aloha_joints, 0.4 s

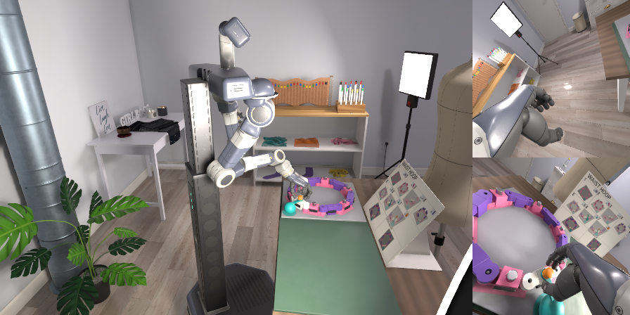R joints 27 -30 -46 106 -53 -60 58, 325 -110 82, 2 -1 -100, 87 -50 2, 31, tips 14 24 124, 24 70 125, 6 70 125, -10 42 59, -22 41 54. L joints 33 13 39 109 26 -103 -59, 303 471 212, 0 0 -100, -100 -8 0, 49, tips 15 -15 124, 21 -79 125, 4 -79 125, -12 -79 122, -28 -81 109. Torso joints 693. Base. Camera -400 -1278 849, 31 87 -38, 94 -35 -4
[0.582, 0.229, 0.686, 1.901, 0.461, -1.792, -1.022, 0.51, 0.015, -0.015, 0.124, 0.021, -0.079, 0.125, 0.004, -0.079, 0.125, -0.012, -0.079, 0.122, -0.028, -0.081, 0.109, 0.465, -0.532, -0.802, 1.842, -0.925, -1.046, 1.009, 0.33, 0.014, 0.024, 0.124, 0.024, 0.070, 0.125, 0.006, 0.070, 0.125, -0.010, 0.042, 0.059, -0.022, 0.041, 0.054, 0.693, 0.000, 0.000, 0.000]

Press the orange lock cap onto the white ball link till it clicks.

[0.582, 0.229, 0.686, 1.901, 0.461, -1.792, -1.022, 0.51, 0.015, -0.015, 0.124, 0.021, -0.079, 0.126, 0.004, -0.078, 0.125, -0.012, -0.079, 0.122, -0.027, -0.081, 0.109, 0.446, -0.557, -0.780, 2.042, -0.859, -1.149, 0.848, 0.33, 0.015, 0.024, 0.125, 0.024, 0.070, 0.125, 0.006, 0.070, 0.126, -0.010, 0.040, 0.065, -0.021, 0.039, 0.059, 0.693, 0.000, 0.000, 0.000]
